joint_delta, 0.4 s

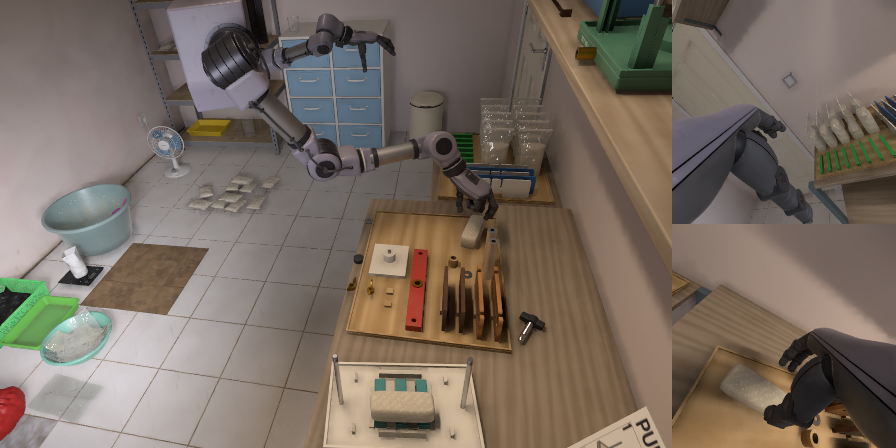R joints 27 -5 67 -29 -65 43, 624 -287 109, 0 0 -100, 80 -60 0, 59, tips 15 10 124, 24 83 126, 5 84 125, -11 40 66, -27 38 59. L joints -8 51 132 19 -57 39, 499 380 347, 43 0 -90, -90 0 -43, 96, tips 15 12 123, 26 -105 124, 5 -106 125, -16 -106 122, -40 -102 103. Torso joints 558. Base. Camera 163 -1252 872, 6 79 -61, 99 -13 -8

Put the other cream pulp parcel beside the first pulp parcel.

R503502464497531513501t500500500i500500500m500500500r500500500l500500500 B500500500
